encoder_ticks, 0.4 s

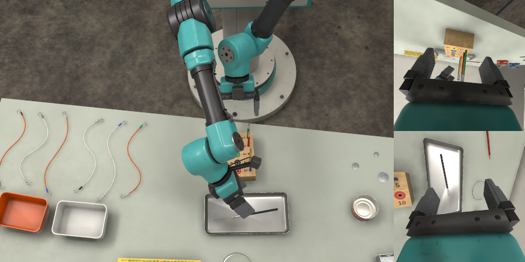R joints -13 74 30 12 52 72, 910 -10 929, 36 55 -75, 82 19 54, 94. L joints -22 47 121 -120 36 135, 632 -20 897, 62 4 -78, -6 100 0, 94. Camera 1286 -26 2260, -40 -8 -92, -3 100 -7
1905,2888,2393,2189,2638,2866,94,1802,2577,3425,680,2460,3579,94

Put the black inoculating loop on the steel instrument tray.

done
